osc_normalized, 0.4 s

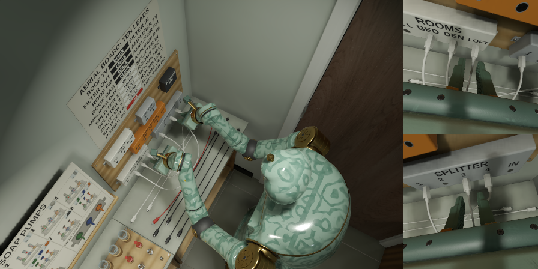R 617 -174 212, 66 2 -75, 3 -100 0, 23. L 619 42 211, 69 -1 -72, -1 -100 1, 20. Base. Camera 171 392 1593, 22 -36 -91, -87 -49 -2

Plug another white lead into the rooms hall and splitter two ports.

[-0.234, -0.348, 0.043, -0.004, -0.081, -0.162, 0.83, -0.254, 0.478, 0.066, 0.005, -0.053, 0.147, 0.84, 0.000, 0.000, 0.000]
